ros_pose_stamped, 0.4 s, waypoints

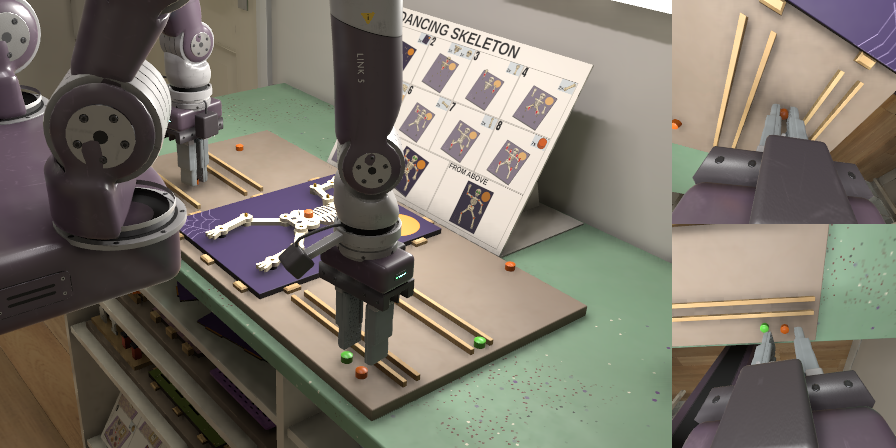R 272 -322 60, 0 0 -100, 14 -99 0, 30. L 361 234 35, -1 0 -100, -97 -26 1, 13. Base. Camera -231 -925 610, 54 71 -46, 80 -60 2
right_pose: {position: {x: 0.2716, y: -0.3221, z: 0.0601}, orientation: {x: -0.998, y: -0.069, z: -0.002, w: 0.000}}
right_gripper: {position: 0.0298}
left_pose: {position: {x: 0.3613, y: 0.2340, z: 0.0353}, orientation: {x: 0.794, y: -0.608, z: -0.002, w: 0.003}}
left_gripper: {position: 0.0128}
base: {forward: 0.0000, left: 0.0000, turn_left: 0.000}

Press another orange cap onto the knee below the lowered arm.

right_pose: {position: {x: 0.2712, y: -0.3221, z: 0.0604}, orientation: {x: -0.998, y: -0.069, z: -0.002, w: 0.001}}
left_pose: {position: {x: 0.4100, y: 0.1733, z: 0.0686}, orientation: {x: 0.794, y: -0.608, z: -0.003, w: 0.003}}
left_gripper: {position: 0.0000}
base: {forward: -0.0001, left: 0.0001, turn_left: 0.000}
